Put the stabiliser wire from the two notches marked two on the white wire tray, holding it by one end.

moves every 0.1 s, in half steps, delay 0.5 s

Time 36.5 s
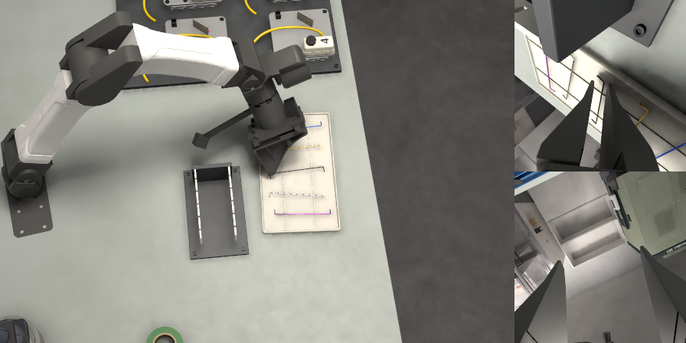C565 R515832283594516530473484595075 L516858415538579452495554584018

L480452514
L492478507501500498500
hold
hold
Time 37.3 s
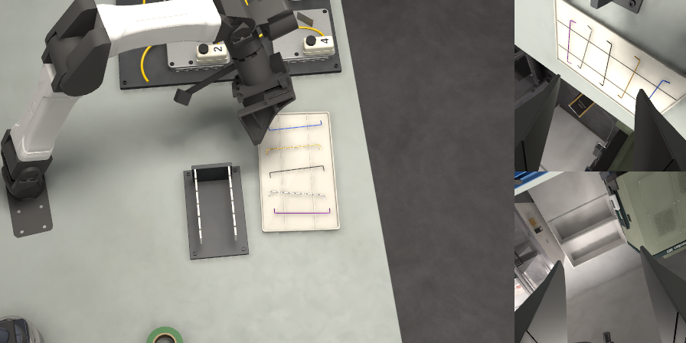C565 R515832283594516530473484595075 L508837424537579452494554584075

hold
hold
hold
hold
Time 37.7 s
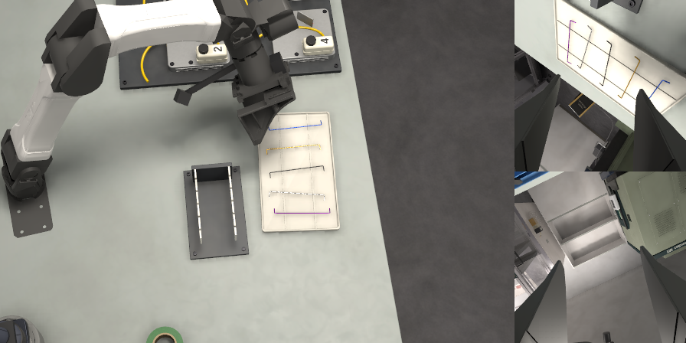C565 R515832283594516530473484595075 L508837424537580452494554584075

hold
hold
hold
hold
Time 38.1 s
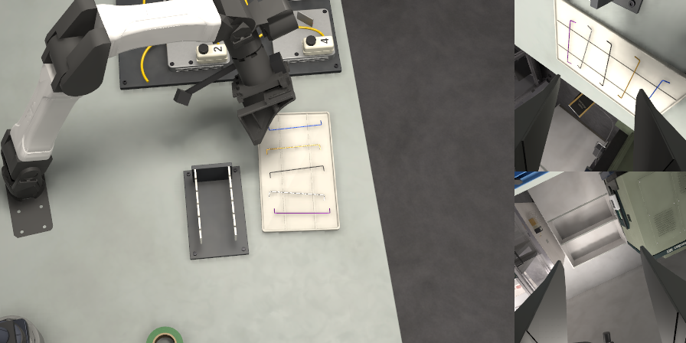C565 R515832283594516530473484595075 L508837424537580452494554584075

done
